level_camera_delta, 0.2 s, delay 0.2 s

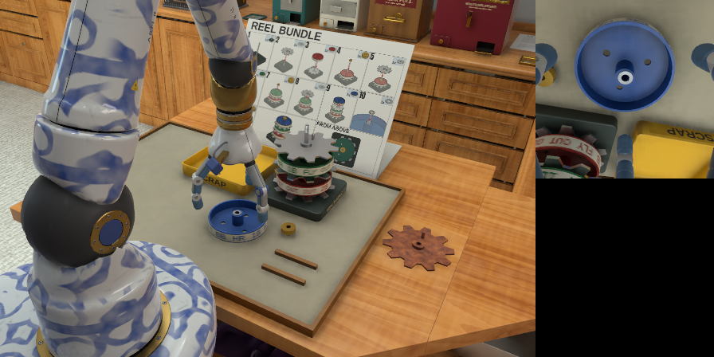R -52 502 744, 0 100 0, -67 0 75, 123, tips 0 -70 147, 60 35 147, -60 35 147. Base. Camera 572, 0 53 85, 100 -1 0

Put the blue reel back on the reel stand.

R500523501500500500501t500500500i500500500m500500500 B500500500
